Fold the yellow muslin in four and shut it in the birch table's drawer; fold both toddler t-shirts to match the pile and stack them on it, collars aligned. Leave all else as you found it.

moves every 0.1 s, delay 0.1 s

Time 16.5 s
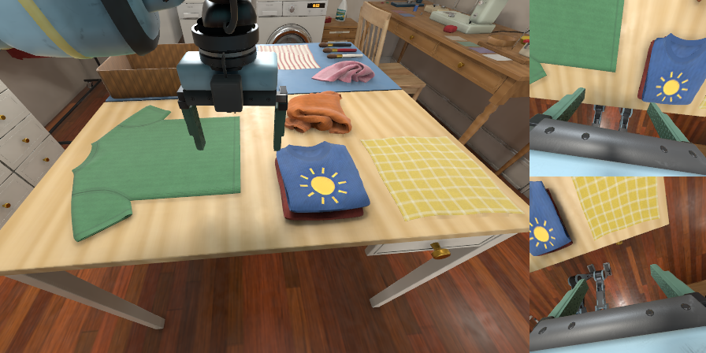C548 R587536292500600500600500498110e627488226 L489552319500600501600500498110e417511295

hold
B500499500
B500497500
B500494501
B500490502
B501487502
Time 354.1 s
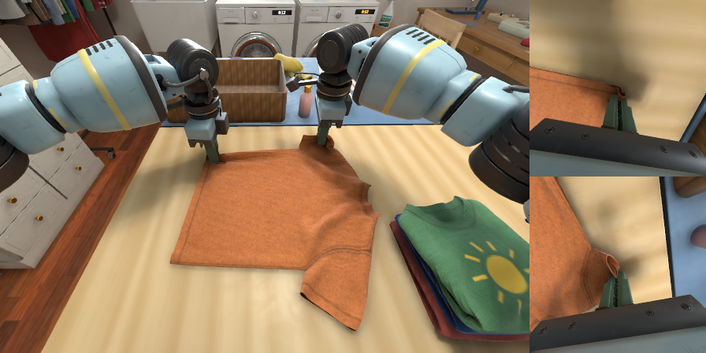C548 R536585364501600505508495600003e578536297 L469587349500600500508500600003e411536298

R502498505505500500500
R502498505506500500500
R502499504505500500500
R502499503504500500500
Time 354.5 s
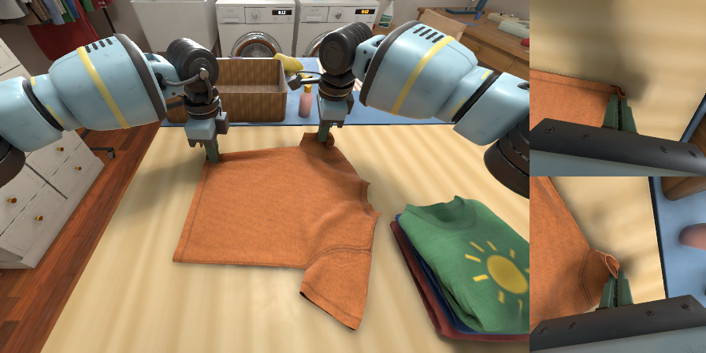C548 R537584366501599512508488599003e581535296 L469587349500600500508500600003e411535298

hold
hold
hold
R499495498500499499500 L500498500500499501500
R497491495 L500496501
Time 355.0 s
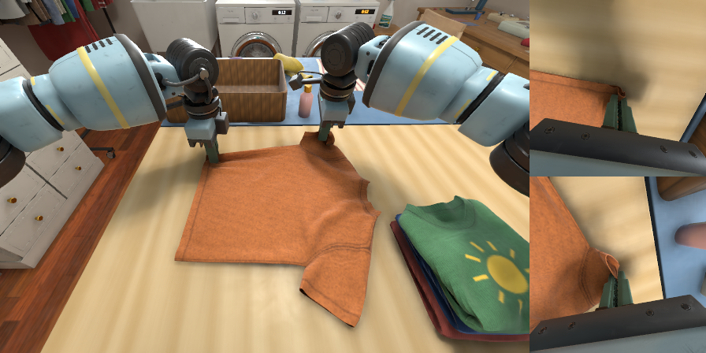C548 R537584366501599514508486599003e582534296 L469587349500600500508500600003e411535298

R496488492500498500500 L500494501500498500500
R497487491 L499494501501498500500
R498486490501499500500 L499494500502499500500
R499487488 L500495499503500500500
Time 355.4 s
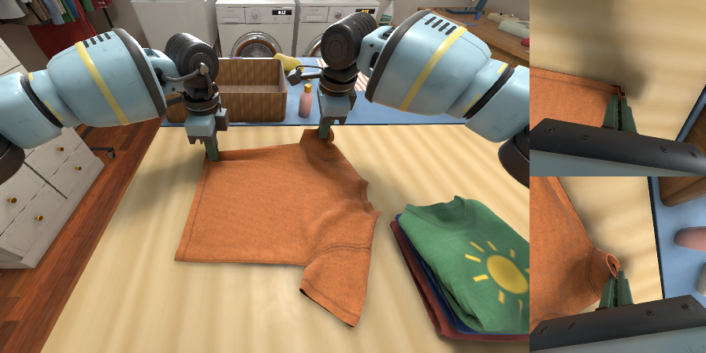C548 R535579363501599514505486599003e584532295 L468584349500600501505499600003e411534298

R499487487502500500500 L501495498506500499500
R499486487503500500500 L500495498508500499500
R499488486504500500500 L499496497508500500500
R500490485504500500500 L500496496508500500500
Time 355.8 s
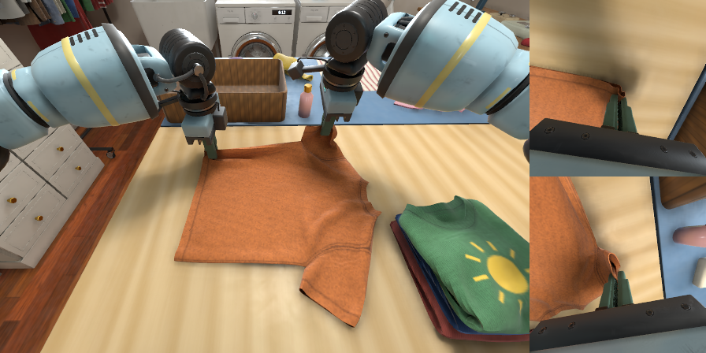C548 R535573357501598518505482598003e590530293 L468582348501600510505490599003e406532296

R500493485504500500500 L500496496508500499500
R499494485504500500500e513494494 L500497495507500499500
R499495484505500500500 L500498495507500500500
R499496483505500500500 L500498494507500500500
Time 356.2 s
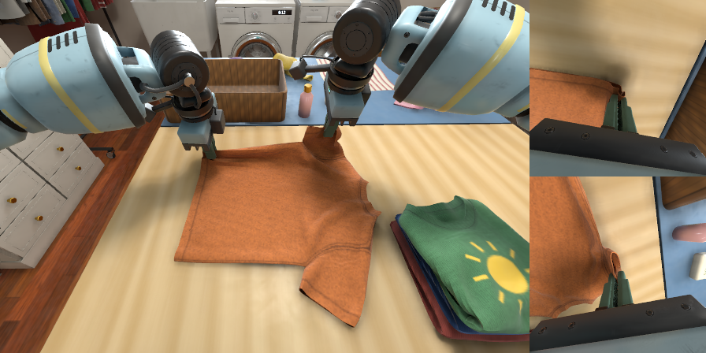C548 R535569350501597525505475597003e596528291 L468581346501598521505479598003e402532294

R500497483505500500500 L500498494507500500500
R499498483506500499500 L500498494507500499500
R499501483506500499500 L499500494507500499500
R499504483506500500500 L499501493507500500500
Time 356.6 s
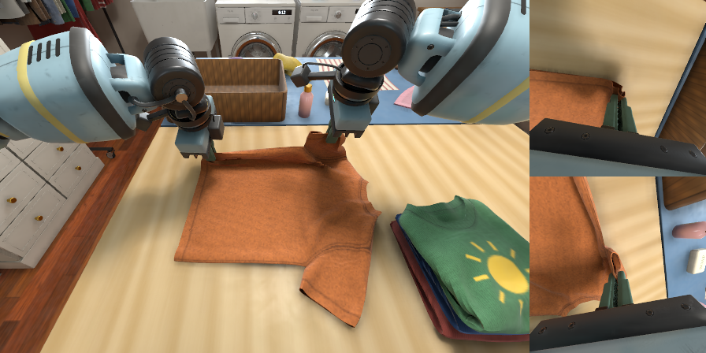C548 R534568343502594533505467594003e601528288 L468580344502595532505468595003e397531292

R499507483507500500500 L500502493508500500500
R499510482507499500500 L500502494508500500500
R499511483506499500500 L500503494507500500500
R499512484506500500500 L500504494507500500500
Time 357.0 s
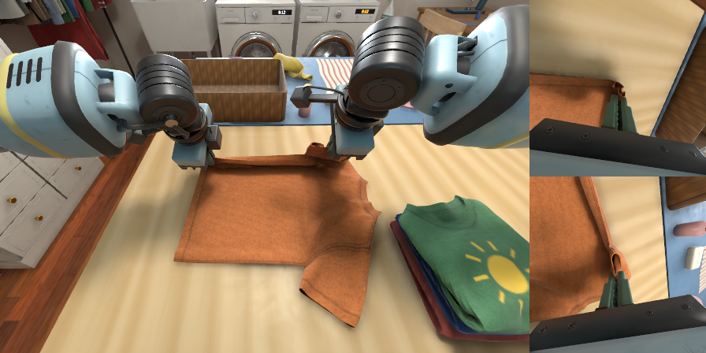C548 R534571336502591542505458591003e604529286 L468580341502591541505459591003e395532291

R499513484507500500500 L499504494508500499500
R499514484507500499500e506504497 L499504494508500499500
R500514484507500499500 L500504494507500500500
R500514485507500500500 L500504495507500500500
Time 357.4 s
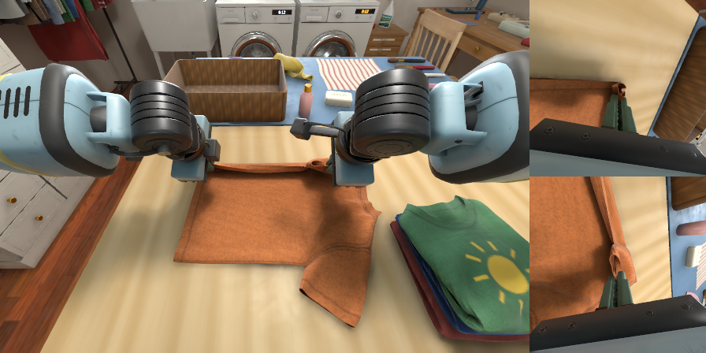C548 R533577329503586552504448585003e607532285 L468582339503585552504448585003e392534289

R500513487506500500500 L500504496506500500500
R499509490505500500500 L500503497504500499500
R499505495 L500502498
L500500500501500500500
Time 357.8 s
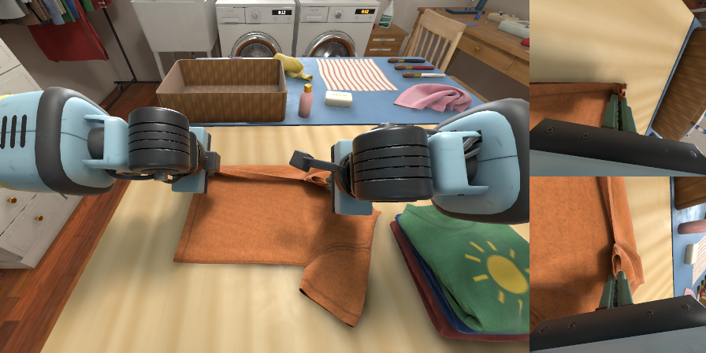C548 R533582323503581559504441581003e608535284 L468584337503581558504442581003e391536289

L500500500
hold
hold
R500500495501500500500 L500500499
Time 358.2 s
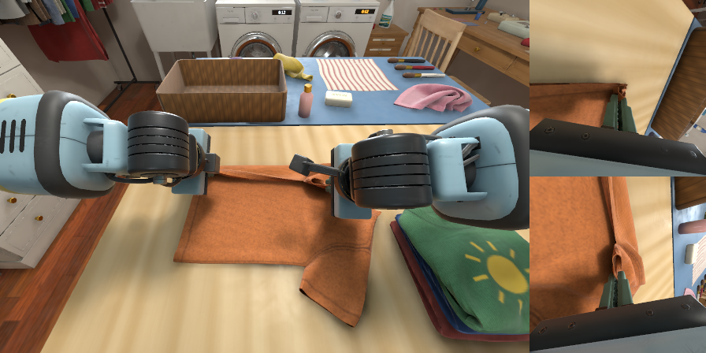C548 R533582323503581559504441581003e608535284 L468584337503581559504441581003e391536289

R500501491 L500500498
R500502488502500500500 L500500498
R499502486 L500500498
R499502487502500499500 L500501497
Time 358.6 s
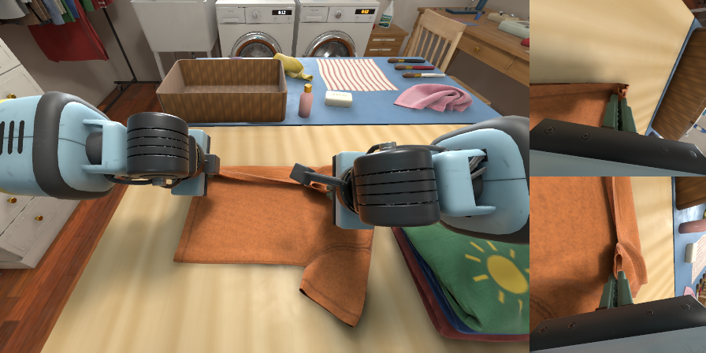C548 R533583319503580560504440580003e608536284 L468584336503581559504441581003e391536289

R500501490
R500501495501500500500
hold
hold
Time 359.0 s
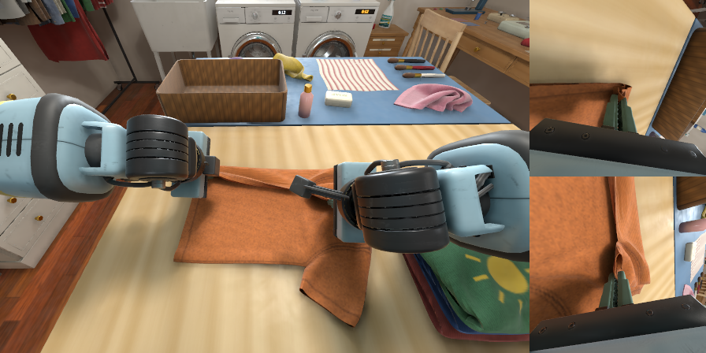C548 R533583316503579562504438579003e608537284 L468584335503581559504441581003e391536289

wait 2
R500500500496500500510 L500500500497500500510
R500501499492500500513 L500500499494500501513e501492501
R500501499490500501500 L500499499491500501500
R500501497489500501500e501494499 L500499498489500500500
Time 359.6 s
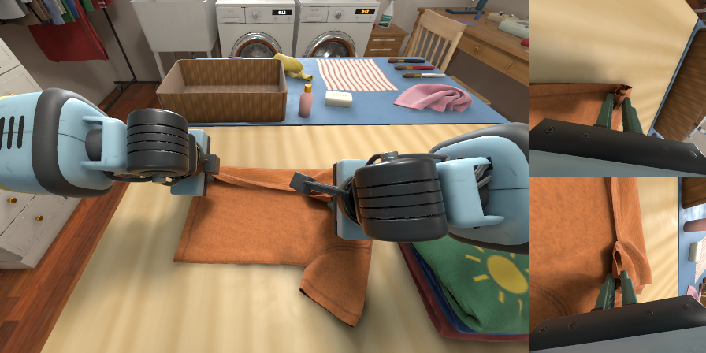C548 R533584316503583555504445583016e608536284 L468584335502584554505446584016e391534289

R500501494487500500500 L500501494488500500500
R499501489486500500500 L500501489487500501500
R499502482485500501500 L499502484486500501500
R499502478484500501504 L499501480485500501504
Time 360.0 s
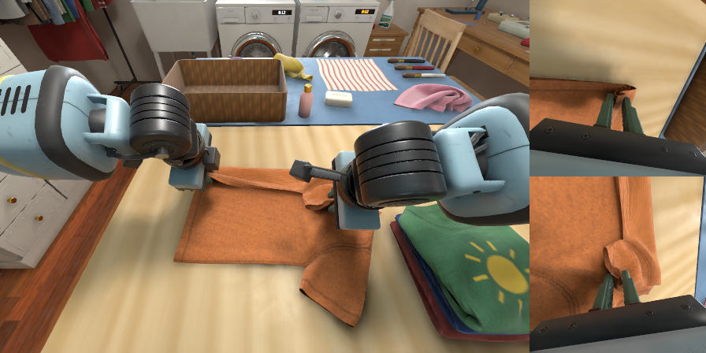C548 R533584313502591541504459591016e608535284 L468585333502592539505461592016e393533290

R499502479484500501500 L499501480485500500500
R499500482486500500506 L499500483487500500506
R500494486488500500500 L499495487488500501500
R500486489489500500507 L500487491489500501507
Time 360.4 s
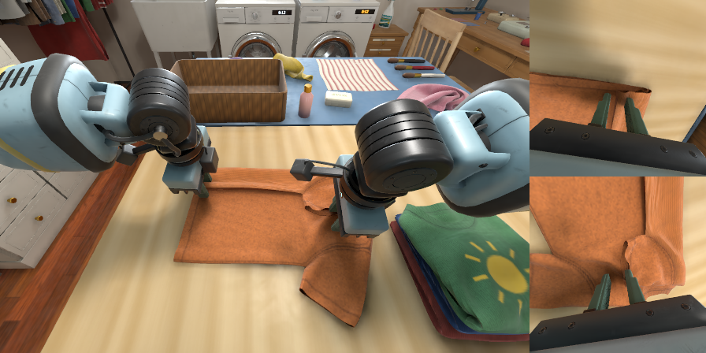C548 R532584304501599517505483598026e608535284 L467585324501598517505483598026e394532290

R500476492491501501500 L500478493491500501500
R499470494492500500507 L500472494492500500507
R499471495493500500500e495482501 L500473495493500500500
R500477496494500500500 L499479496495500500500
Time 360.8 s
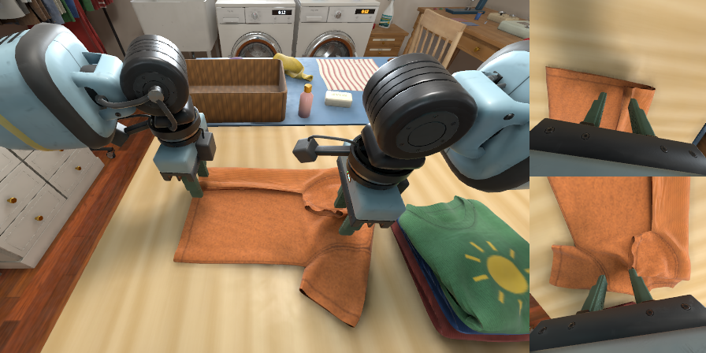C548 R532574300500600504505496600040e606529285 L467575321501600504506496600040e396528291

R501487498 L500488498497500501500
hold
hold
hold
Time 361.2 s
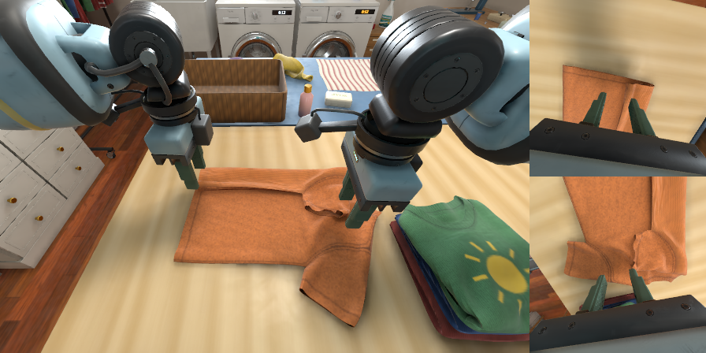C548 R532569299500600500505500600040e606527285 L467570320500600500506500600040e396527291

R497501493 L500502492
R495503485500500500504 L500503484500499500503
R493504478 L500503478
R492504474500499500503 L500504475e491499495
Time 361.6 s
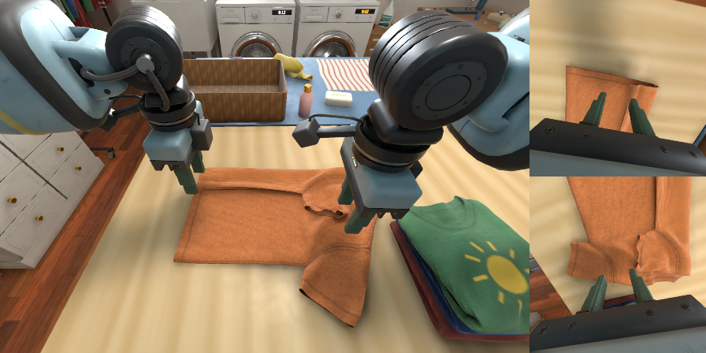C548 R531570295500600500505500600044e605527285 L467571316499600500505500600043e395527290

R492505472 L501505473e491498495
R492506472500499500500 L501505472500499500500
R492506473 L501505473
R493506475499499500505 L500506476499499499503
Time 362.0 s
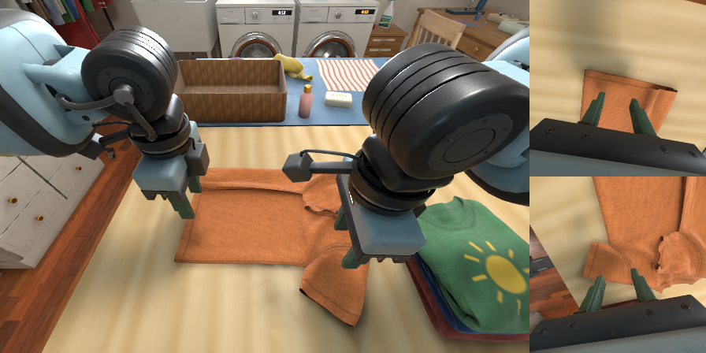C548 R527572284500600501504499600045e602527287 L467574304499600501504499600043e392527289

R495507480 L500506480
R496508484 L500507484
R497510488 L501509489
R499512492 L500511492
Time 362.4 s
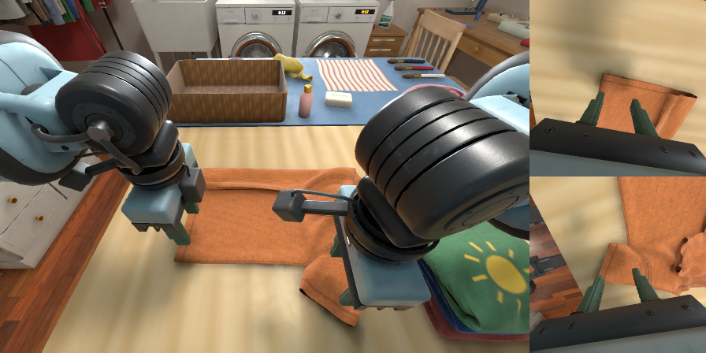C548 R525575275501600500503500600050e600529289 L467577296500600500503500600046e391529288

R500514495 L500513494
R500515496 L500514495
R500513496e501506501 L500513496
R500510497e501503500 L499509497e499501500
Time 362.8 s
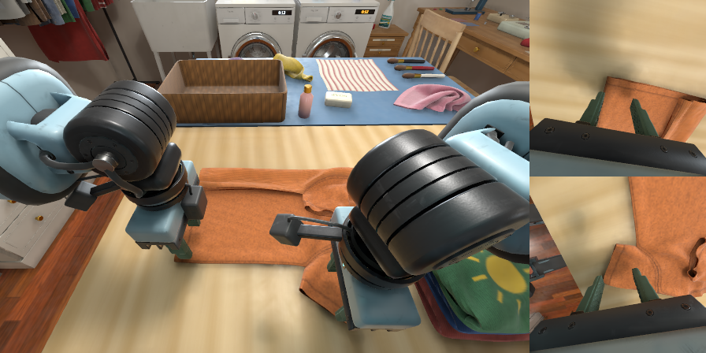C548 R525582273501600500503500600050e599532289 L467582293500600500503500600046e390532288

R500506498 L499505499
L500501500
hold
hold
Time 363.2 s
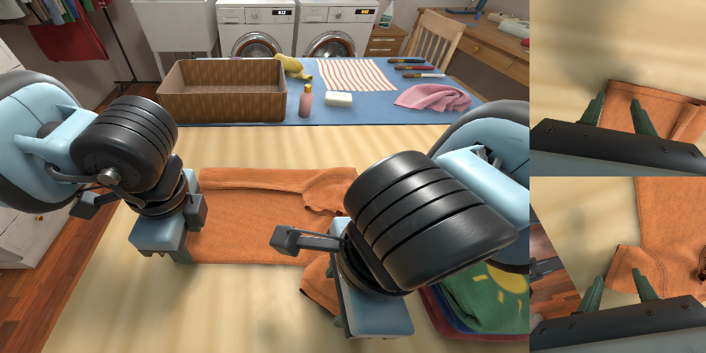C548 R525583272501600500503500600050e599532289 L467584293500600500503500600046e390531288

R500503500 L500503499
R500507499 L499506499
R500511498 L498509499
R500511498 L498509499
R500510498 L499508499
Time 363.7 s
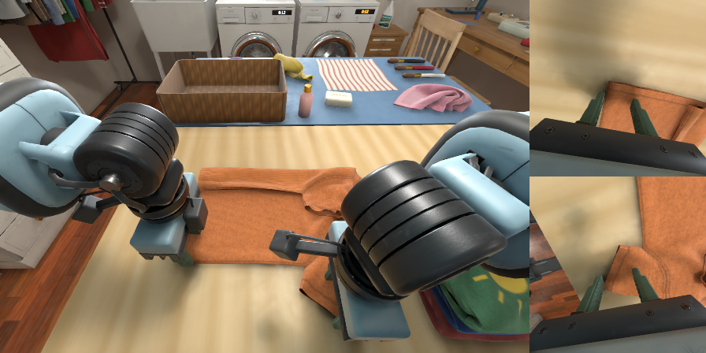C548 R525586272501600500503500600050e599534290 L467586293500600500503500600046e390533288

R500508498 L499506499
R500505499 L500503499
R500502500500500501497 L500502499500500501497
R500502500500500500496 L500502499500500501509
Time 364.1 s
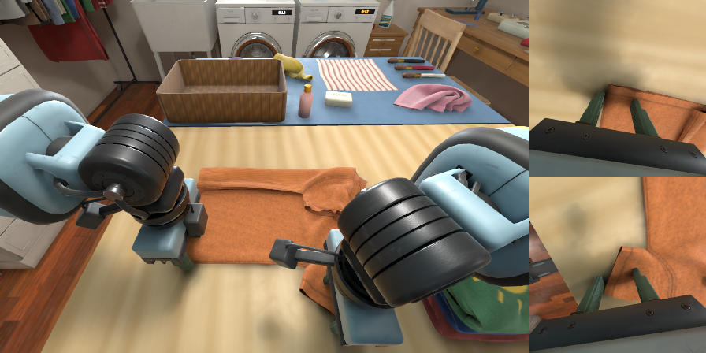C548 R525589271501600500503500600051e599536290 L466588292500600500503500600047e389534288

hold
R500502499499500500503
hold
hold
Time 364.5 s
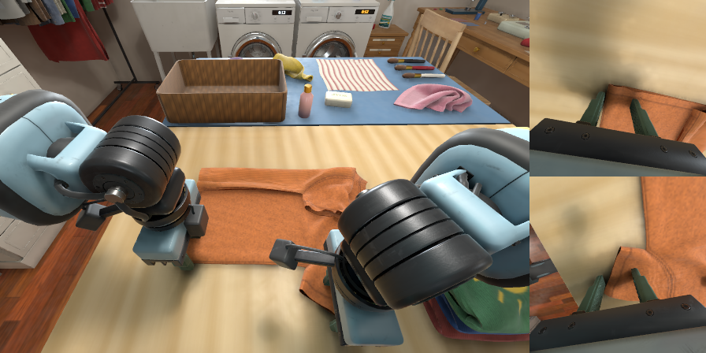C548 R525589271500600501503499600050e599536290 L466588292500600501503499600046e390534288

R500502501 L500502501
R500502502499500500494 L500502502499500500495
R500502503 L500502503
R500502503500500500491 L500502503499500500496
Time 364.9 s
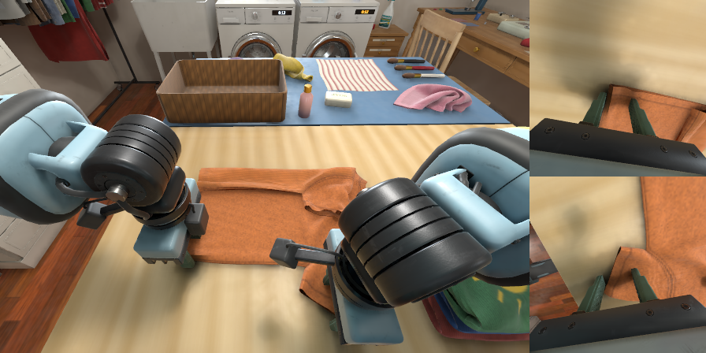C548 R525589272500600500503500600044e599536290 L466588293500600501503499600040e390534288

R500502503
R501502502499500500497 L500502502500500500496
R501502503 L500502503
R501502503499500500495 L500502503499500500496
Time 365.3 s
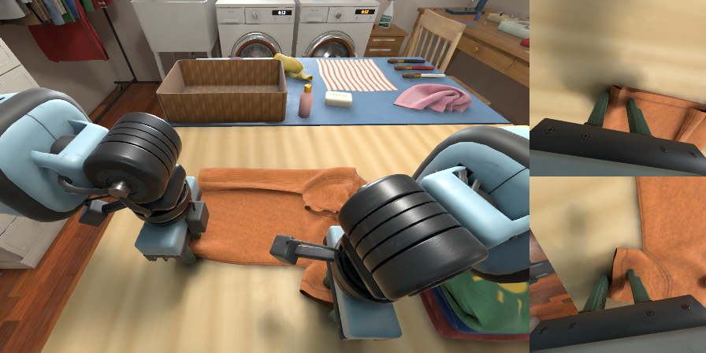C548 R525589273500600501503499600035e600536290 L467588294500600501503499600032e390534288

R500502503
R500502502499500499496 L500502502499500500496
R501502503 L500502503
R501502503500500500496 L500502503500500500496
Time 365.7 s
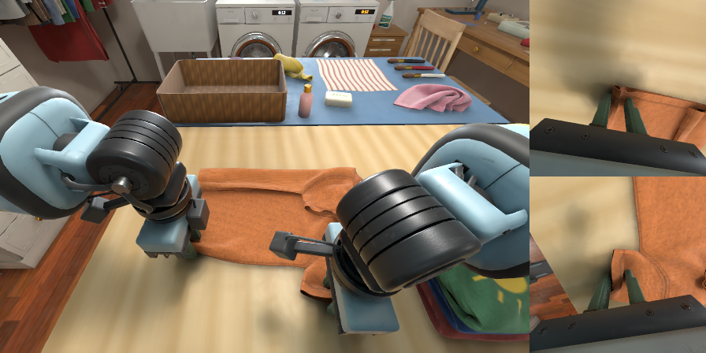C548 R525589274500600500503500600026e600537289 L467588295500600500503500600024e390534288

R500502503 L500502503
R500502503499500500495 L500502502500500500496
R500502504 L500502503
R501502503500500500496 L500502503499500500496
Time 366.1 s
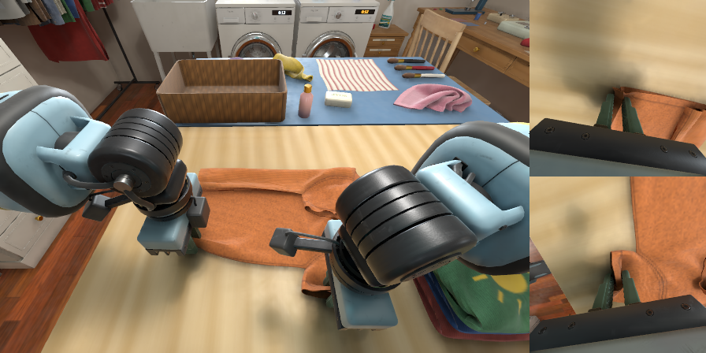C548 R525589275500600500503500600017e600537289 L467588296500600501503499600016e390534288

R501502503 L500502503
R501502502500500500497 L500502502500500500497
R500502503 L500502503
R500502503499500500497 L500502503500500500497
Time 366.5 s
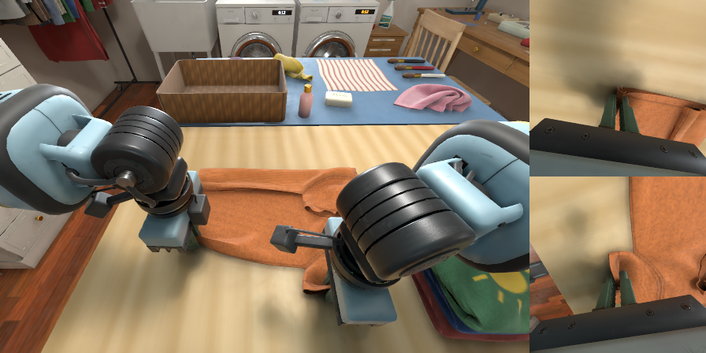C548 R525589276500600501503499600009e601537289 L467588297500600501503499600008e390534288

R501502503 L500502503
R501502503 L500502502499500500503
R500502502500500499503 L500502502
hold
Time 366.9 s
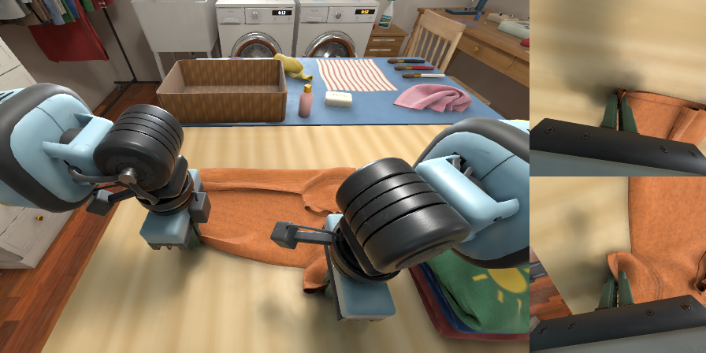C548 R525589277500600500502500600005e601537289 L467588297500600500503500600005e390535288

R500502501500501500497 L499502501500500501497
hold
L500502501500500500500
hold
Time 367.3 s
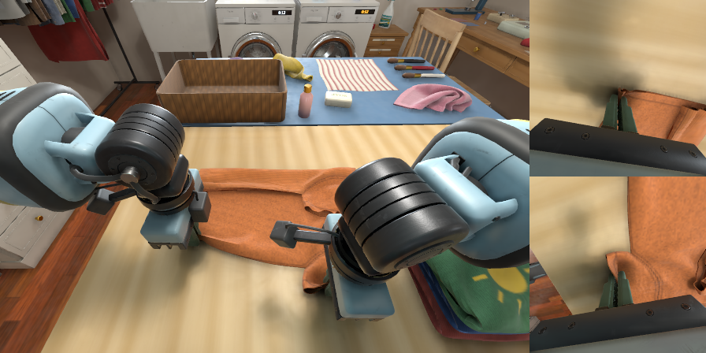C548 R525589277500600500503500600003e601537289 L467588298500600500503500600004e390534288

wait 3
R500498500 L500501500
R500495498 L500500500
R501494497 L499499500
R501494496 L499498499
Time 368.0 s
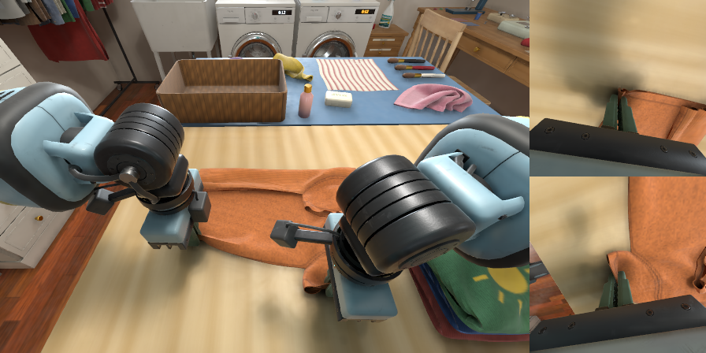C548 R525587276500600500503500600003e601536289 L467588297500600500503500600004e390534288

R502496495 L500497499
R502497494
R502497495 L500498500
R502498497 L500498500
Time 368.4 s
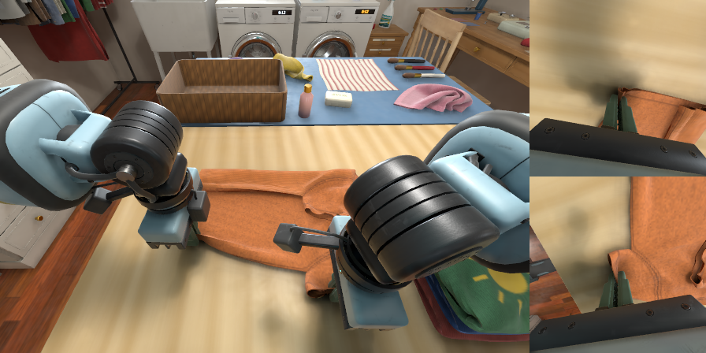C548 R526586274500600500503500600003e601535289 L467587297500600500503500600004e390534288

R501499498
hold
hold
hold
R500494502499500500500 L500498500
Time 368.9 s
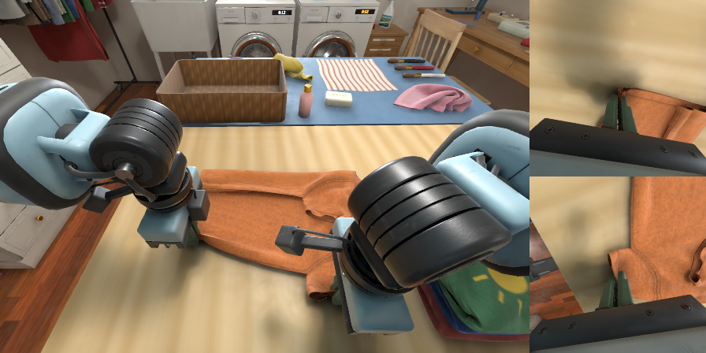C548 R526586273500600500503500600003e601535288 L467587297500600500503500600004e390534288

R501488505498500500500 L500497500
R501485507498501500500e503490498 L500496500500501500500
R501485508497501500500e503488497 L500496500
R501484509496500500500e502490497 L500495500499500500500
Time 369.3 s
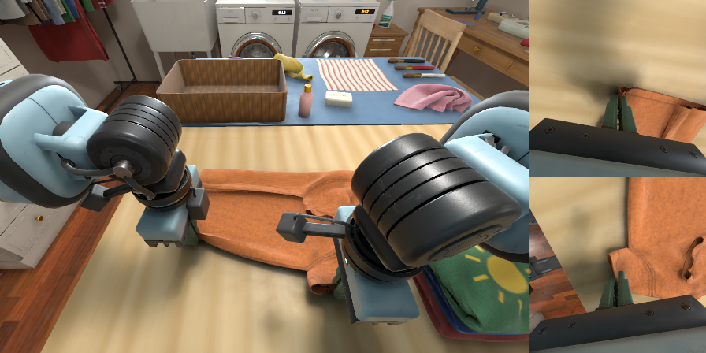C548 R526580275500600498504502600003e602530287 L467585297500600500504500600004e390533288

R501485511496500500500e502494498 L500495501497500500500
R500487512495500500500 L500497501495500500500
R500486514495500500500 L500496502493500500500
R500487515494500500500 L500496503493500500500
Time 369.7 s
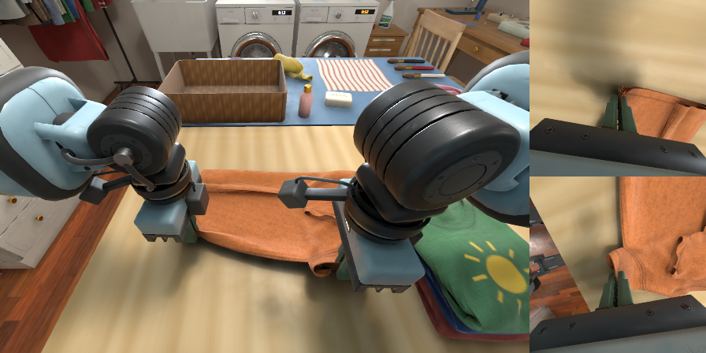C548 R526575280500600492504508600003e603529287 L467584297500600496504504600004e390533288

R500490515494500500500 L500497503492500500500
R501492516494500500500 L500497503493500501500
R501493516494501500500 L500498504493500501500
R501495517493501500500 L501498504493500500500
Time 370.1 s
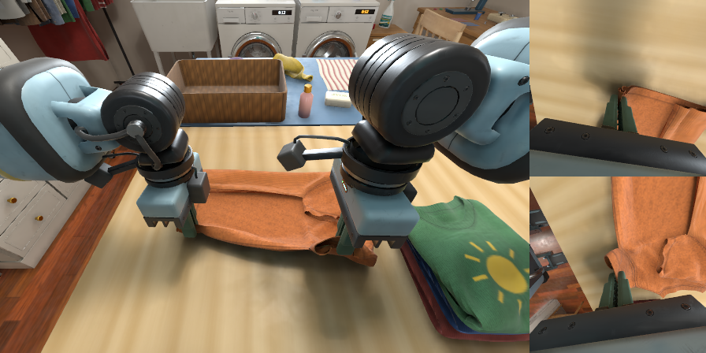C548 R527570287499598482504518598003e602529287 L467582299499599484504516599004e393533290

R500496518493500500500 L500498504493500500500
R500496518493500500500 L500499505493500500500
R500497518493500500500 L500499505493500500500
R501501519493500500500e493495503 L500500504493500501500
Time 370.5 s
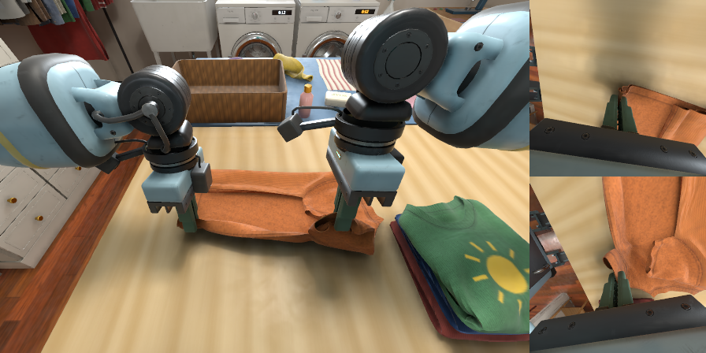C548 R527568295499596471504529596003e599530289 L467581301499596473504527596004e395534291

R501504519493500500500e493492502 L500500505493500501500e507499504
R501506520494500500500e491497504 L500501505492500500500
R501508520493500500500e489498505 L500502505492500500500
R501510520493500500500e488496505 L500503505492500500500
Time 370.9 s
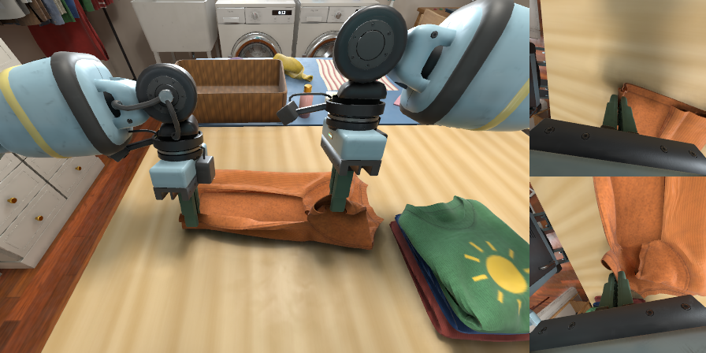C548 R527570303499592461504539592003e596529291 L467582303499593462504538593004e397535293

R500510520494500500500 L500502505492500500500
R501511520494500500500 L500503505493500501500
R501513520493500500500e485505506 L501504505494500501500
R501514519493500500500e482501507 L500504505494500500500
